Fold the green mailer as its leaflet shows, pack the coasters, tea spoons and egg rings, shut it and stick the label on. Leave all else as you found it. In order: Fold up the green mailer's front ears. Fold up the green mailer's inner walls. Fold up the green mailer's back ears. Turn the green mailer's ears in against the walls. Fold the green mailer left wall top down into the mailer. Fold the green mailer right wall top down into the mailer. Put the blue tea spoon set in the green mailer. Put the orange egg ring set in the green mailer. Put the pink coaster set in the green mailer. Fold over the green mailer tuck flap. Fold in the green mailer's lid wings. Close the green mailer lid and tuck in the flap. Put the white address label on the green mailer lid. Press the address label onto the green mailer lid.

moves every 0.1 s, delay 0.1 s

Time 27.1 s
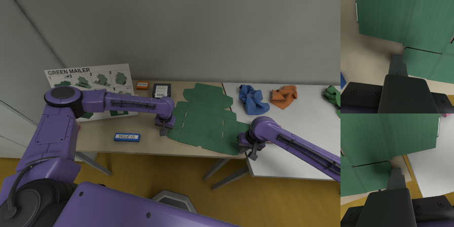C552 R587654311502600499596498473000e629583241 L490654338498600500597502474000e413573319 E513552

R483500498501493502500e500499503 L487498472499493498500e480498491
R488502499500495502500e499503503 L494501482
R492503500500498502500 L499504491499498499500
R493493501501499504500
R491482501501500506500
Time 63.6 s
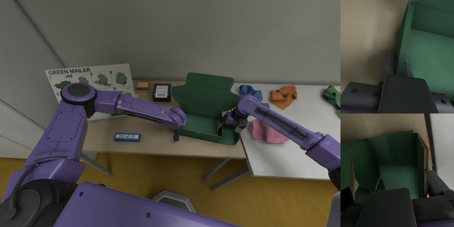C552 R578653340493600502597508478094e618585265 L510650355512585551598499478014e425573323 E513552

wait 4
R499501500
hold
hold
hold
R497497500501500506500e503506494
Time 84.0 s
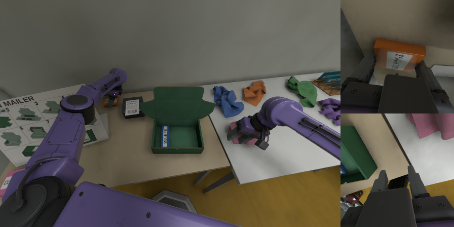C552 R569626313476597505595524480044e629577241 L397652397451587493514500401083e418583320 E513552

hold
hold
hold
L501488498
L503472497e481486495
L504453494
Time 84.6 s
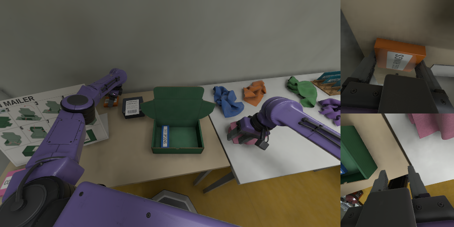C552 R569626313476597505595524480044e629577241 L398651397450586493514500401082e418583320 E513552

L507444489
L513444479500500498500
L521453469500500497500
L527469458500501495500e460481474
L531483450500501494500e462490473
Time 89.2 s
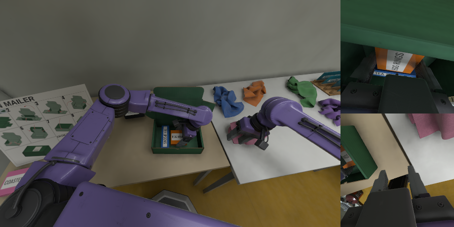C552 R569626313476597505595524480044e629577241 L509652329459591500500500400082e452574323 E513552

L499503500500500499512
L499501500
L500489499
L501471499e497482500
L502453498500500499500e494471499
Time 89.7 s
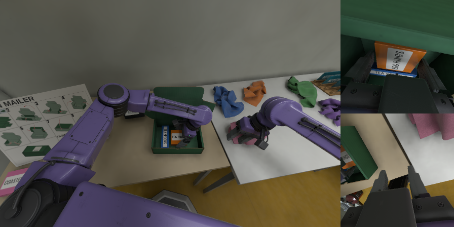C552 R569626313477597505595524480044e629577241 L509648328459591500500500400094e452572323 E513552

L500444497500499498500e490466498
L494448496500498494500e477469499
L488460496500497491500e466479500
L488477497500497492500
hold
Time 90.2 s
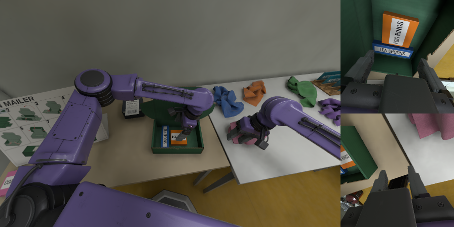C552 R569626313476597505595524480044e629577242 L507628327467594500502501400094e444561323 E513552

hold
hold
hold
B499500502
B492500511
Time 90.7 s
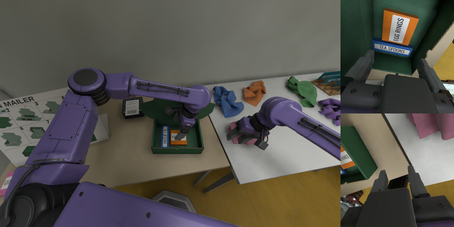C552 R569626313476597505595524480044e629577241 L506627327469595499504500400094e440560323 E513552

B481500527
L498499498 B468499541
R496497497 B460499549
B456499554
B458499553
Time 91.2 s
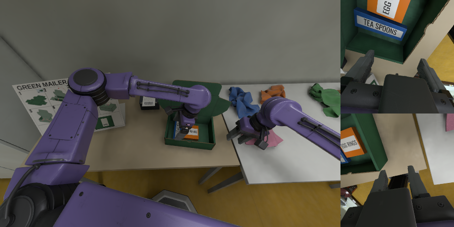C552 R569626313477597505595524480044e631577241 L506627327469595499504500400094e444560326 E513552

B466499545
B478500529
R502502502 B491500510
R503502502
L503501502
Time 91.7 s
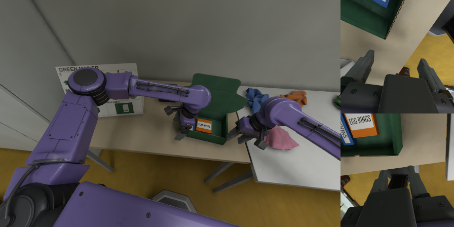C552 R569626313477597505595524480044e630577242 L506627327469595500504501400094e441560323 E513552

hold
hold
hold
hold
hold
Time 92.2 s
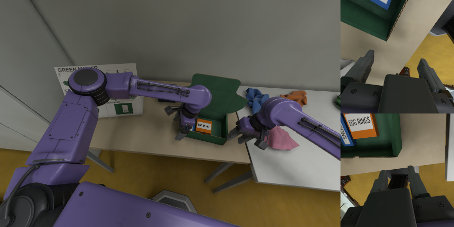C552 R569626313477597505595524480044e630577242 L506627327469595499504501400094e441560323 E513552

hold
hold
L497500500500499500462
L487501501501497499500
L473502503501493499500
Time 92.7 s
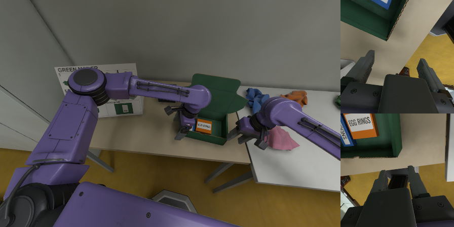C552 R569626313476597505595524480044e629577242 L505627327469595499505501400061e439560323 E513552

L457504506502489498500e454500496
L446505507502486498500e443503492
L440506507502484497500e438505487
L439505507502483497500e439507482
L439505508503482498500e440507477
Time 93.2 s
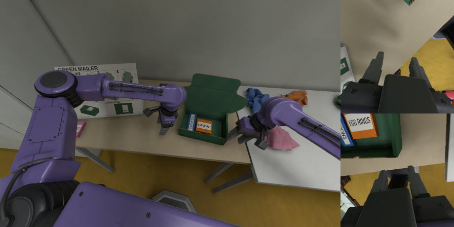C552 R569626313476597505595524480044e629577241 L481629330474596496526503404056e414561318 E513552

L439506508503482498500e443509472
L439506508503482498500e445509467
L439506507502482498500e448510463
L439505507502482498500e452513460
L439505508503482498500
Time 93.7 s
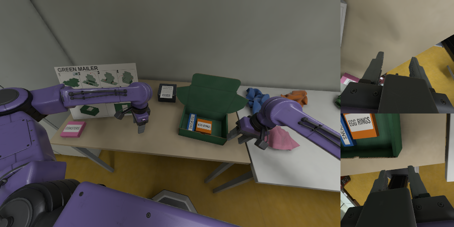C552 R569626313476597505595524480044e629577241 L453632334480598494553505415056e389566303 E513552

L439506508503482498500
L439506508503482498500
L439506508503482498500
L438506508503482498500
L438506508503482497500
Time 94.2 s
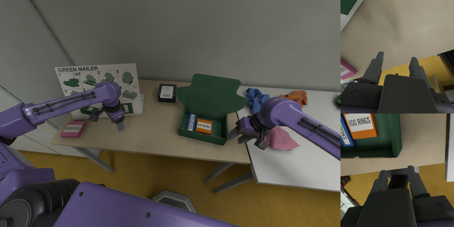C552 R569626313476597505595524480044e629577241 L425635337486599493575506434056e374573282 E513552

L439505507503482497500
L439505508503482498500
L439506507503482498500
L439506508503483498500
L439506507503483498500
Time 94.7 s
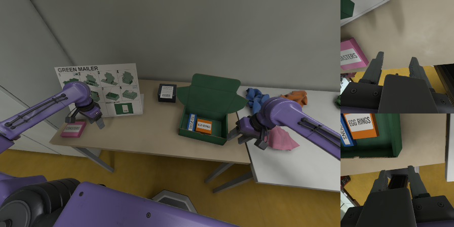C552 R569626313476597505595524480044e629577242 L400637341492600495590505456056e369577269 E513552

L439506508503483498500
L439506508503483498500
L440508508503483497500
L443510507503483498500
L454514505503484498500
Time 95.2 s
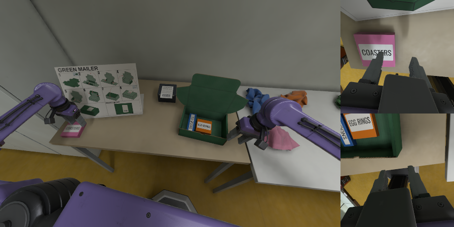C552 R569626313476597505595524480044e629577242 L369641344499600498599501485056e368580262 E513552

L469517504502487499500
L485513503
L495506502501497500500
hold
hold
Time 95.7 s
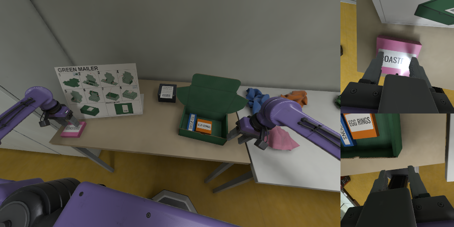C552 R569626313477597505595524480044e629577241 L361646345500600500600500497056e368580263 E513552

L500500500
L500500499
L500501494
L500503490500499500500
L499507491
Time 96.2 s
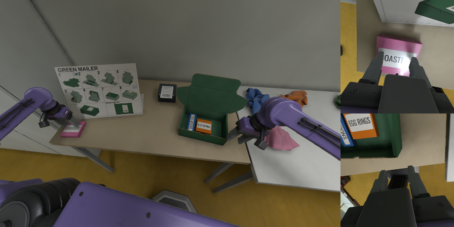C552 R569626313477597505595524480044e629577241 L361646344500600500600500497056e368580262 E513552

L499511495
L500512499
L502511500
L511506500
L522504499
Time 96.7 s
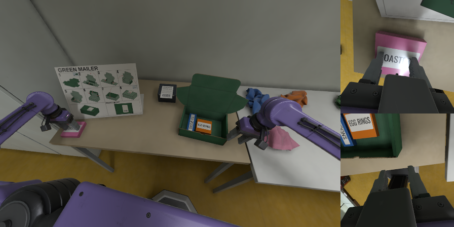C552 R569626313476597505595524480044e629577242 L361650343500600500600500498055e367581260 E513552

L534504499
L541504499
L546504498
L548504497
L548504497
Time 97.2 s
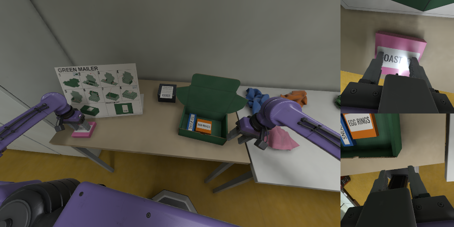C552 R569626313476597505595524480044e629577242 L378650342500600500600500498056e367581260 E513552

R497500501500500500460 L548504498
R488500505500499500460 L548504498
R476501509500498500464 L549504498
R462502514500497500500 L549504498
R451502517500497501500e483504541 L548504498
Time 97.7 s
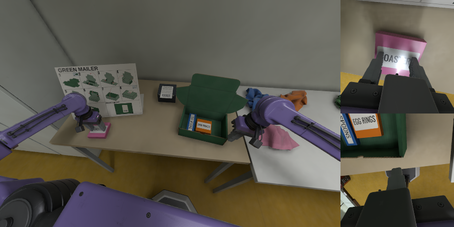C552 R561626316476597504595524482000e627577249 L402650341500600500600500498056e368579266 E513552

R445502518500496501500e478506545 L548504498
R444502518500496501500e474507545 L548504498
R444502519501496501500 L548504498
R444503519501497501500 L548504498
R444503519501496501500e464502540 L548504498e513496531
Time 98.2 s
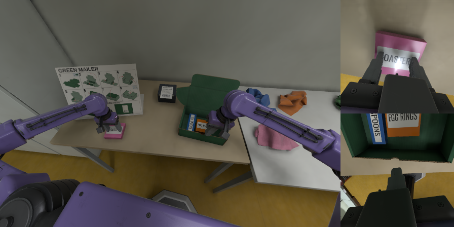C552 R536628324475597503596525488000e614580270 L425650340500600500600500498056e372575278 E513552

R444502519500496501500e461504538 L549504497
R444502519500496501500e457504536 L549504497
R444502519500497502500e456503532 L549504498
R444503519501496502500e455503528 L548504498
R446503519501496501500e453502525 L546504498
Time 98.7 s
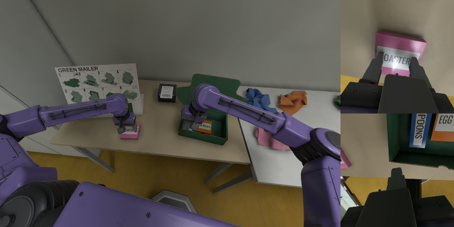C552 R510629333474596501596526494000e595580286 L447650339500600500600500498056e380572294 E513552

R453502517501497501500e457501520 L541504498
R462502513501498501500e465501514 L534504498
R478501508e480502507 L521504499
L510504499
hold
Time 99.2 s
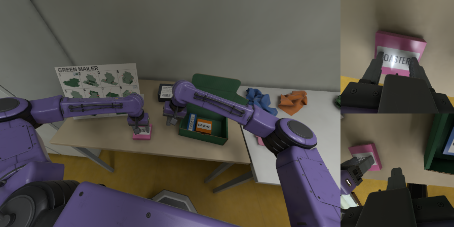C552 R495629337473596501596527498000e581581292 L460650339500600500600500498056e388570303 E513552

R500500501
hold
L501502500500500500460
L499494500500500500460
R499500501 L495486501500500500460
R487500501500499498500 L489485501500500498477
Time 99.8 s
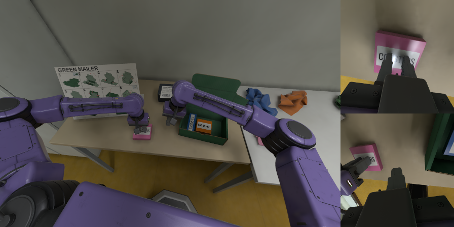C552 R495629337473596501596527498000e581581292 L460649338500600500600500498016e388569303 E513552

R473501501500499495500 L483490501500500496500
R457505501500499493500e449495511 L476496500500500494500
R451513502500500492500e442497508 L471498500500500492500
R462531501500500494500e453511503 L469499500500500491500
R479547501e471522499 L470500500500499492500
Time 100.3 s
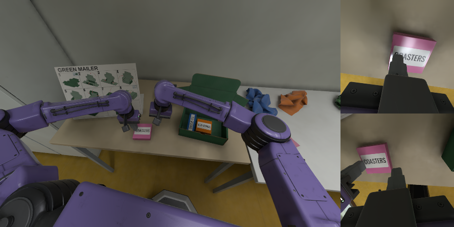C552 R480632338481598500598519499000e566578295 L450645339509600500600491498000e380570293 E513552

R493554500e486529497 L477507500500499493500
R498549500e493525496 L486516500500500495500
R500532500 L495520500
R499515500 L501519500
R495503500 L507512500
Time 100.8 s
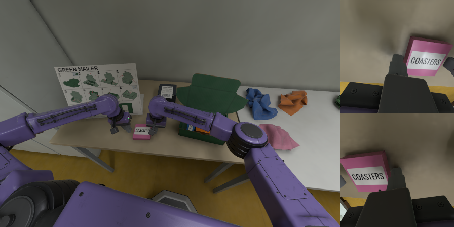C552 R477652338483599500599517499000e557588294 L442650339518598500598482498000e374574282 E513552

R491500500 L512505500
R490499500 L511501500
R493500500 L508500500
R496500500
hold
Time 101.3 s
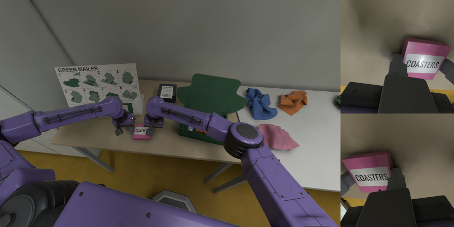C552 R474652339483599501599517499000e554588294 L446653339517599500599483498000e376574286 E513552

hold
R498487499 L502487500
R498472498500501501500e504487503 L502472501500501499500
R500456498500503501500e507480504 L504456501500503499500
R504449497500504501500e510476504 L508449501500504499500
